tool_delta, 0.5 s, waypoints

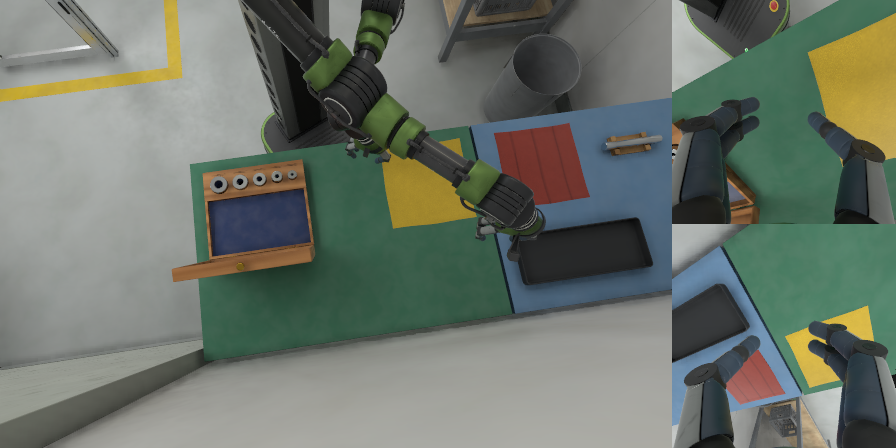R 389 869 149, 6 100 -7, -98 7 19, 53, tips 0 -36 146, 12 35 147, -12 35 147. L 92 1034 414, -1 100 4, 93 3 -36, 53, tips 0 36 145, 12 -35 147, -12 -35 147. Base. Camera 1111, 0 98 20, 100 0 0

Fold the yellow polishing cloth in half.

R447563592495495479501t500500500i500500500m500500500 L594638518498494449499t500500500i500500500m500500500 B500500500
